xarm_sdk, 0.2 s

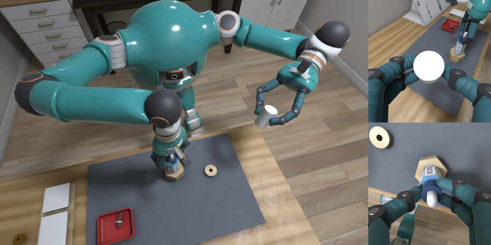R 521 -147 971, 0 1 -100, 26 -96 0, 17, tips 0 -17 145, 12 17 146, -12 17 146. L 551 102 1096, 35 -79 -51, -92 -40 0, 25, tips 0 22 145, 12 -20 146, -12 -21 146. Base. Camera 744 -187 1496, -52 18 -84, 35 94 -1
right.set_servo_cartesian([521.4, -147.5, 971.5, -179.8, -0.3, 15.3])
right.set_gripper_position(113)
right.move_thumb(0.0, -16.5, 145.1)
right.move_index(11.5, 17.3, 146.1)
right.move_middle(-11.5, 17.3, 146.1)
left.set_servo_cartesian([551.1, 102.4, 1096.3, -179.7, -59.4, -66.7])
left.set_gripper_position(168)
left.move_thumb(0.0, 21.6, 144.8)
left.move_index(11.5, -20.4, 146.3)
left.move_middle(-11.5, -20.6, 146.4)
base.move(0.0, 0.0, 0.0)

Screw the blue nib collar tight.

right.set_servo_cartesian([523.3, -148.0, 971.5, -179.8, -0.2, -11.7])
right.set_gripper_position(12)
right.move_thumb(0.0, -5.8, 141.5)
right.move_index(11.5, 9.8, 144.1)
right.move_middle(-11.5, 10.8, 144.1)
left.set_servo_cartesian([551.2, 102.1, 1096.1, -179.7, -59.3, -66.7])
left.set_gripper_position(67)
left.move_thumb(0.0, -2.3, 134.8)
left.move_index(11.5, 1.1, 137.6)
left.move_middle(-11.5, -1.9, 139.7)
